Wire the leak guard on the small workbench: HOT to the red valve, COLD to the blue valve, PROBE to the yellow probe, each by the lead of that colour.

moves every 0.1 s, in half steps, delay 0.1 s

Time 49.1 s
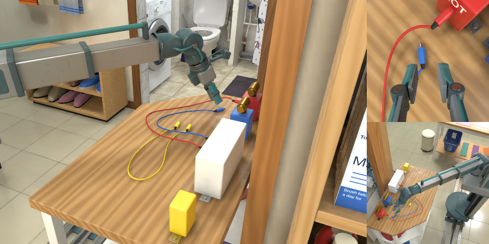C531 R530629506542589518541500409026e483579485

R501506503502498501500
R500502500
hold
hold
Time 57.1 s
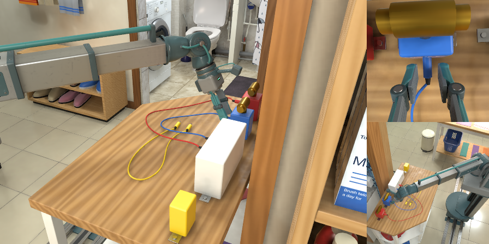C531 R534628481542589480458500409026e487579482

R470472502499454502500
R469482497499452502500
R470488495499450502500
R469490493500450500500
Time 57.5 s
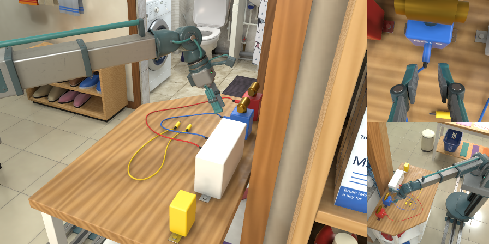C531 R529623481545589489478500403026e481574478

R469494491500450500500
R469496491500450500500
R467498490500450500500
R467500490502450501500
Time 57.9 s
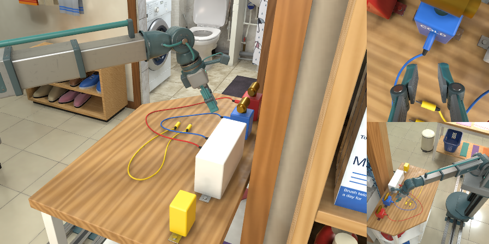C531 R524622480546589502504500400026e475573470

R467502490502450501500
R468504488499450502500
R468504488499450502500
R468506488499450502500
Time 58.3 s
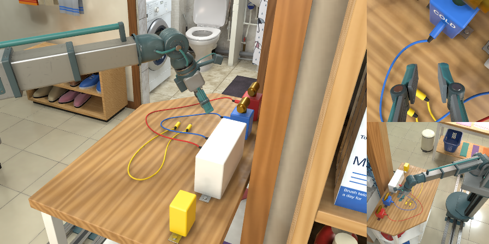C531 R519622478543589514531500405026e471573463

R467506490500450500500
R468508488500450500500
R470510489500450500500
R470512489499448502500
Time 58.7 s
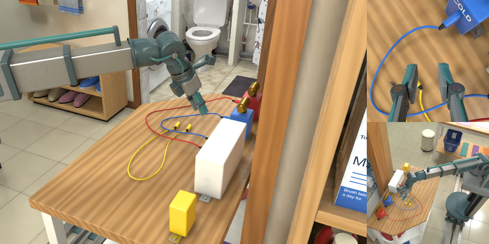C531 R514623477538589525556500417026e469574456

R470514489499448502500
R472516490500450500500
R471518492500450500500
R475524493500452500500
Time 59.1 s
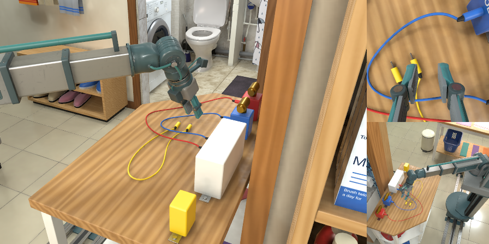C531 R510625475529590534576500435026e469576450

R478532496499456502500
R485536499499464502500
R491528501499476502500
R496516501
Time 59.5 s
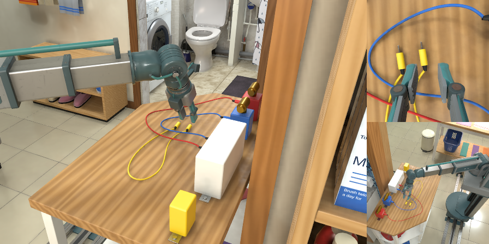C531 R506629474520590540590500456026e470579446

hold
hold
hold
R502512507500498500500
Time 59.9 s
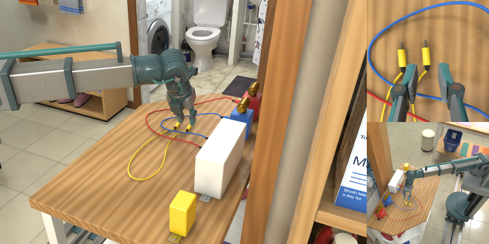C531 R505631474517590541592500461026e471581446

R505526517
R506538524501496498500
R508544526501496498500
R507540522
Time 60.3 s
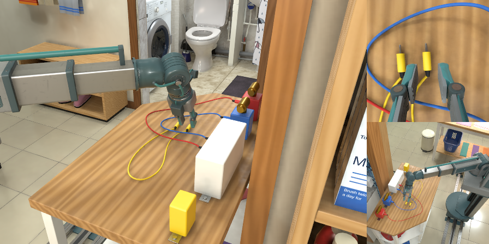C531 R506635477517590541592500462026e472584447

R507532515
R503522510
hold
hold
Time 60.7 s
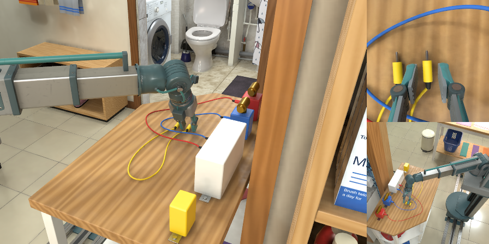C531 R507640479517589541593500463026e473589450

R500502500500500500474
hold
hold
hold
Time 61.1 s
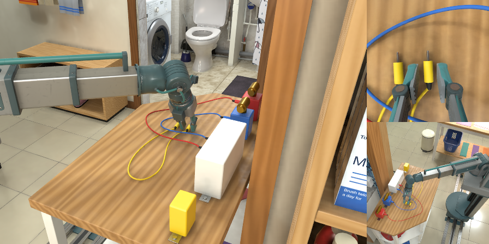C531 R507640479517589542593500463013e473589450

hold
hold
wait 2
R505484504
R509468510
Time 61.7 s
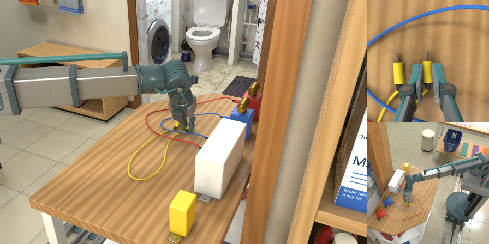C531 R507640479517589542593500463011e473589450

R516456521
R520452528
R524454532
R523456532
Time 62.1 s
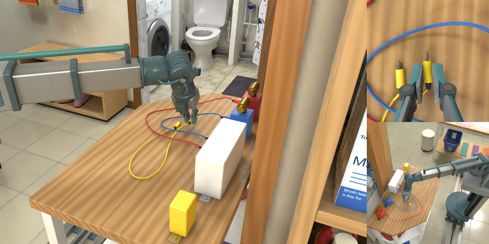C531 R509634482517589541593500463011e475584452

R517468523
hold
hold
hold
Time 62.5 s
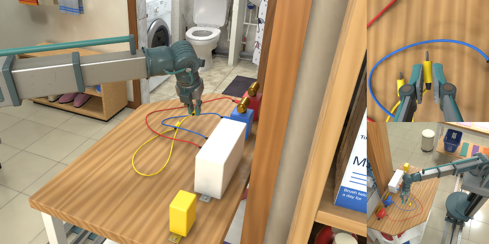C531 R512629486517590541593500463011e478579456

hold
R495478490
R492456476500504500500
R483442447500516500500
R475442423500528500500
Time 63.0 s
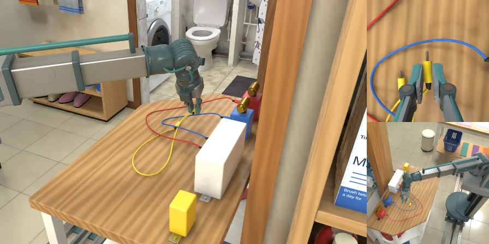C531 R511627485517589541593500463011e477577455

R469454408500540500500
R465464402500546500500
R465474402500550500500
R465480402498552499500
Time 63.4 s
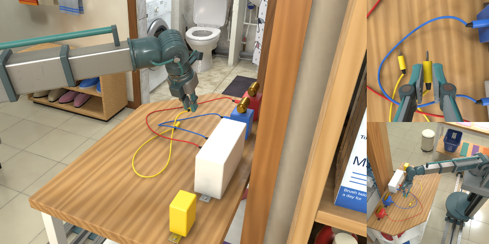C531 R507619472524589538585500447011e469570445

R463486402499552502500
R463490402499550502500
R463492402500550500500
R463494402498550499500
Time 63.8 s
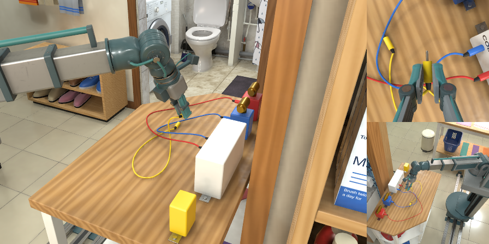C531 R502616456533590530567500426011e458568436

R463496402498552499500
R461498401498552499500
R463500402500552500500
R462502399500552500500
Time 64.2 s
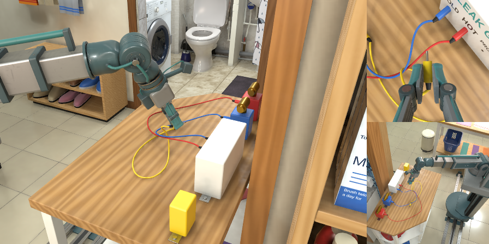C531 R496615441540590519544500410011e448568428

R464504400499552502500
R464506400499552502500
R464508400499550502500
R466510400500550500500
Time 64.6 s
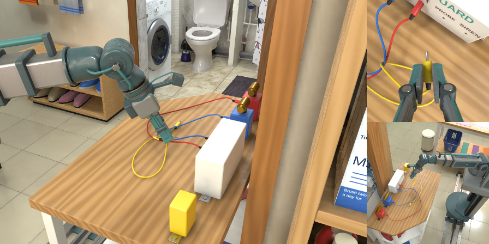C531 R490615425543590508517500402011e441568420

R466514400498550499500
R470518400498552499500
R472526401498552499500
R478534403500552500500
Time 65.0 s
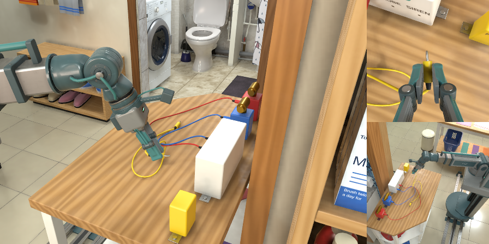C531 R485617410544590496490500400011e435570413

R489550407500546500500
R500560411500540500500
R515560429499528502500
R523546449
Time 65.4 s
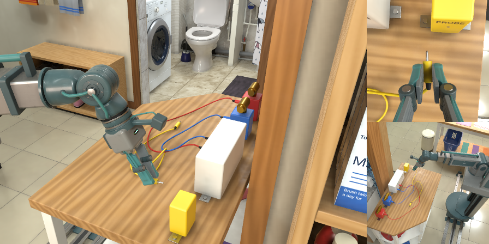C531 R483624395541590485465500406011e434576406

R521528471
hold
hold
hold
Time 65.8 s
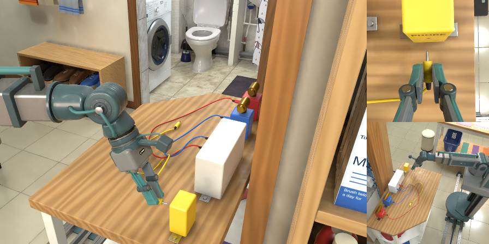C531 R486630388539590482458500409011e438580402

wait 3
R503500499
R506502496
R509502493
R512502491
R513500492499502497500
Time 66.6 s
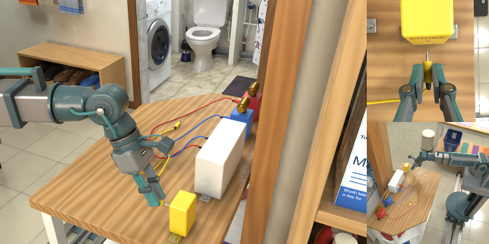C531 R487631388539590482458500409011e439581401

R513500492
R513500492
R513500492500500500500
R515500493
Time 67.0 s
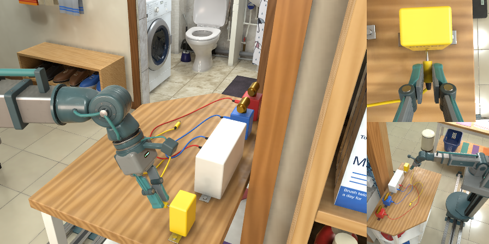C531 R489631386540590481457500409011e441581400

R515500493
R515500493
R518500492
R518500492
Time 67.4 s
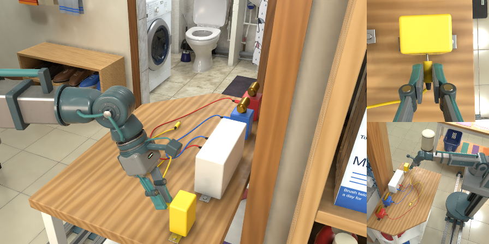C531 R491631386540590481458500409011e443581399

R518500492
R520500490
R520500490
R518502492
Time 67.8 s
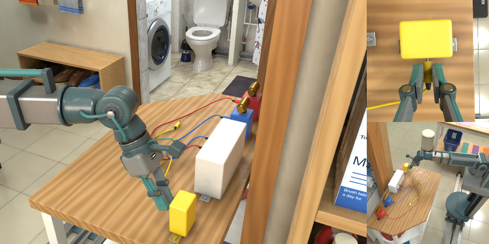C531 R492630385539590482458500409011e445580399

R508502496
R503502499
R497500501
R495500502
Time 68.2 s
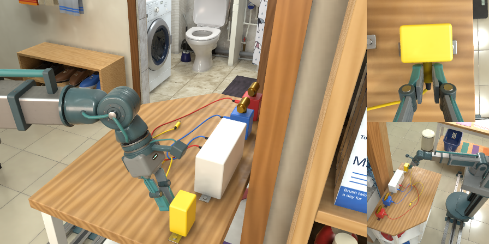C531 R493631385539590482458500409011e445581399

hold
hold
R495500502500500500515
hold
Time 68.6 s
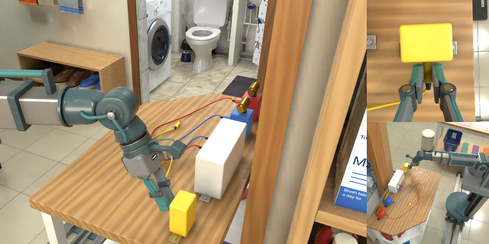C531 R492631385540590481458500409011e444581399

hold
hold
hold
hold
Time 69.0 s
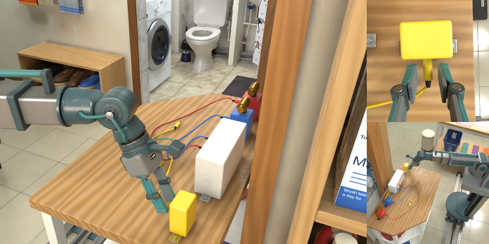C531 R492631385540590481458500409026e444581399

R497496501
R490478511
R484460526500496500500
R482450555500484500500
R485452582500472500500
